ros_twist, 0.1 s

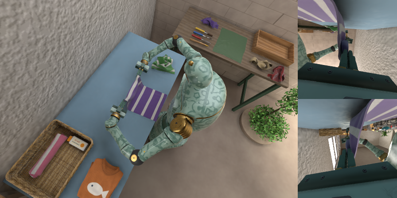R 488 -130 127, 0 99 -13, -99 -2 -16, 4. L 493 127 127, -1 -99 -11, 99 -3 17, 4. Base. Camera 268 528 1148, 5 -44 -90, -93 -36 12

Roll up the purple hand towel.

right_twist: {linear: {x: 0.001, y: 0.005, z: 0.006}, angular: {x: 0.09, y: 0.36, z: -0.04}}
right_gripper: {position: 0.000}
left_twist: {linear: {x: -0.002, y: -0.003, z: 0.005}, angular: {x: -0.04, y: 0.35, z: 0.04}}
left_gripper: {position: 0.001}
cmd_vel: {linear: {x: 0.000, y: 0.000}, angular: {z: 0.00}}
